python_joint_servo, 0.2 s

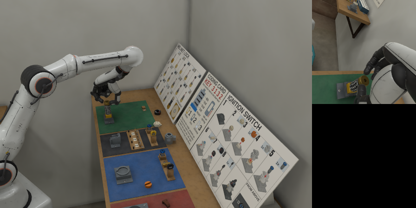R joints 11 30 66 -12 129 -165, 612 15 89, 0 4 -100, -33 94 4, 16, tips 24 40 155, 25 93 157, 9 62 105, -14 57 93, -30 55 85. Torso joints 329. Base. Camera -207 -997 800, 66 57 -49, 64 -76 -1
arm.servo_j([0.183, 0.532, 1.149, -0.206, 2.247, -2.871])
arm.gripper.move(0.016)
arm.move_thumb(0.024, 0.040, 0.155)
arm.move_index(0.025, 0.093, 0.157)
arm.move_middle(0.009, 0.062, 0.105)
arm.move_ring(-0.014, 0.057, 0.093)
arm.move_little(-0.030, 0.055, 0.085)
torso.move(0.329)
base.move(0.000, 0.000, 0.000)

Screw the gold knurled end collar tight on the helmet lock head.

arm.servo_j([0.182, 0.542, 1.135, -0.219, 2.266, -2.870])
arm.move_middle(0.008, 0.062, 0.105)
arm.move_little(-0.030, 0.055, 0.084)
